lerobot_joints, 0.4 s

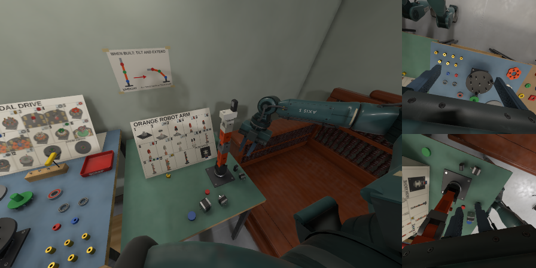R joints 101 76 -110 104 -77 74 81, 415 -358 212, 0 24 -97, -84 -53 -13, 25. L joints 32 117 -17 127 118 -89 26, 274 393 379, 0 0 -100, 0 100 0, 110. Torso joints 382. Base. Head -22 38. Camera 109 -32 622, 73 -29 -62, -37 -93 0
{"right_j1.pos": 100.8, "right_j2.pos": 76.0, "right_j3.pos": -110.3, "right_j4.pos": 103.7, "right_j5.pos": -76.9, "right_j6.pos": 73.7, "right_j7.pos": 81.5, "right_grip.pos": 23, "left_j1.pos": 31.6, "left_j2.pos": 116.5, "left_j3.pos": -17.0, "left_j4.pos": 127.4, "left_j5.pos": 118.1, "left_j6.pos": -89.3, "left_j7.pos": 26.1, "left_grip.pos": 100, "t1.pos": 381.6, "forward.pos": 0.0, "left.pos": 0.0, "turn_left.pos": 0.0, "pan.pos": -21.9, "tilt.pos": 38.2}

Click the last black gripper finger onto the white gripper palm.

{"right_j1.pos": 87.7, "right_j2.pos": 63.0, "right_j3.pos": -113.1, "right_j4.pos": 80.6, "right_j5.pos": -66.8, "right_j6.pos": 64.2, "right_j7.pos": 77.8, "right_grip.pos": 23, "left_j1.pos": 31.5, "left_j2.pos": 116.6, "left_j3.pos": -16.8, "left_j4.pos": 127.3, "left_j5.pos": 118.2, "left_j6.pos": -89.5, "left_j7.pos": 26.1, "left_grip.pos": 100, "t1.pos": 381.1, "forward.pos": -0.2, "left.pos": -0.1, "turn_left.pos": 0.0, "pan.pos": -21.9, "tilt.pos": 38.2}
